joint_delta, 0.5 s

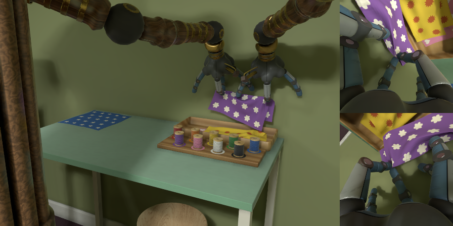R joints 53 82 -106 84 60 -48 35, 887 -390 970, 53 0 -85, 84 17 52, 0, tips 0 -31 175, 116 0 177, 0 -13 172, -115 0 177. L joints -57 64 67 51 -63 -58 24, 889 -201 968, 53 0 -85, -83 -18 -52, 0, tips 0 16 178, 121 0 174, 1 -4 180, -122 0 175. Torso joints 439. Base. Camera -404 -599 1232, 86 43 -27, 45 -89 0

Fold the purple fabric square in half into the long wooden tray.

R499500500503497498504500t500504498i500500499m501494495r500500500 L498499501505502499496499t500496498i500500500m500507496r500500500 B500500500
